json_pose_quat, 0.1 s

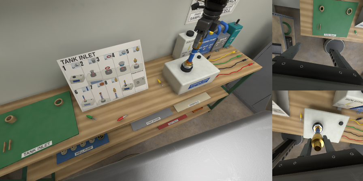R 541 -471 286, 0 0 -100, 48 -88 0, 38. L 355 534 381, 0 0 -100, 0 -100 0, 110. Base. Camera 119 -22 642, 55 -17 -82, -30 -95 0
{"right": {"position": [0.541, -0.471, 0.286], "rotation": [0.002, -0.969, -0.248, 0.002], "gripper": 0.038}, "left": {"position": [0.355, 0.534, 0.381], "rotation": [0.000, 1.000, 0.000, 0.000], "gripper": 0.110}, "base": [0.000, 0.000, 0.000]}

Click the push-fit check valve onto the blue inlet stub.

{"right": {"position": [0.540, -0.471, 0.281], "rotation": [0.002, -0.969, -0.248, 0.001], "gripper": 0.029}}
